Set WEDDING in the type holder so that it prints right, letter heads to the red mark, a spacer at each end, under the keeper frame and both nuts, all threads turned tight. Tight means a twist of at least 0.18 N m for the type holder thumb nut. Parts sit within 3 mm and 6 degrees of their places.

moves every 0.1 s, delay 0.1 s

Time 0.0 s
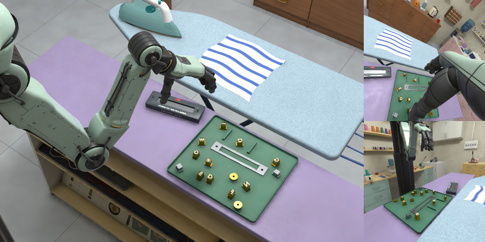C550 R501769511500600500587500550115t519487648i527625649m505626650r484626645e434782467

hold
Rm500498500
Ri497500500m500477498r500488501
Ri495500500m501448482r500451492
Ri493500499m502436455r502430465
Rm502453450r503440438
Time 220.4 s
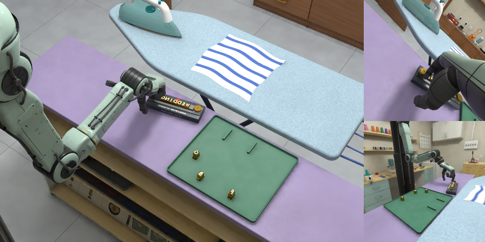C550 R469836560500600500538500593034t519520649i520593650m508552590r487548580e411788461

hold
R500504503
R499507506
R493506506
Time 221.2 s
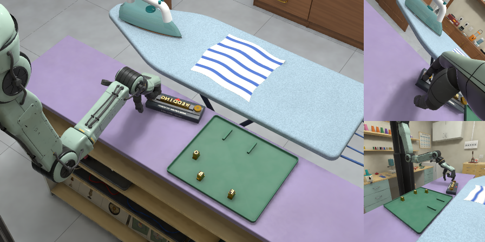C550 R464838564500600500538500593030t519520649i520586650m508552590r487548580e411787462

R504500516i499512501
R511500513i498512500
R515500509i498510500
R516499502
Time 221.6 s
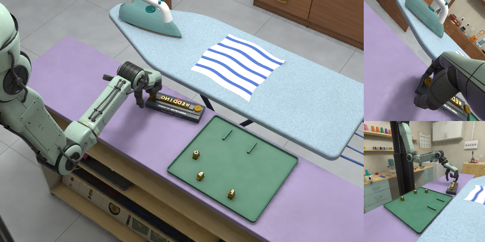C550 R468838570500600500537500593037t519520649i519598650m508552590r487548580e414786467

R514498497i500498500
R510492499i500494500
R505486500i500493500
R496487488
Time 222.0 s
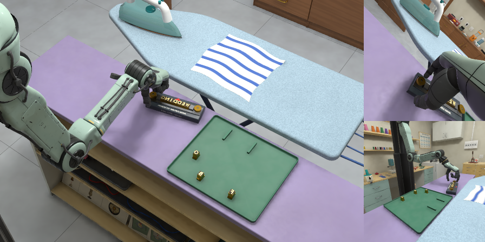C550 R472835569500600500537500593035t520519649i519595650m508552590r487548580e416786469

R489493475
R491503476
R497511485
R500513496
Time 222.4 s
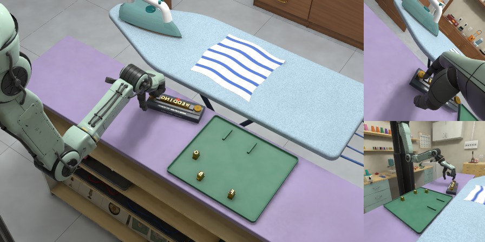C550 R469835560500600500537500593034t520519649i519593650m508552590r487548580e412788461

R499510505
R493506506
R487506506i500505500
R486505510i500507500
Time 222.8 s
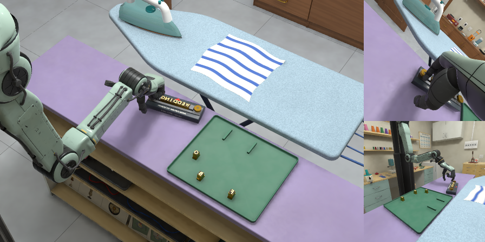C550 R467837562500600501538499593031t520520649i519587650m508552590r487548580e411788461

R491503514i500508500
R498502516i500510501
R504500516i500512501
R511499513i499513501
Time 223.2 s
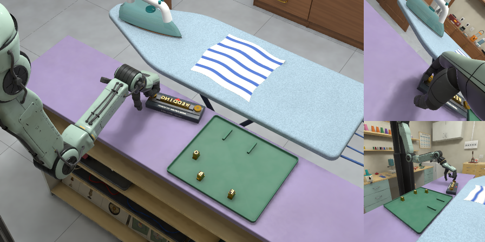C550 R464838568500600500537500593033t519520649i521591650m508552590r487548580e412787465

R514500509i498510500
R516500502i498504500
R514498497i499496500
R510491499i500494500
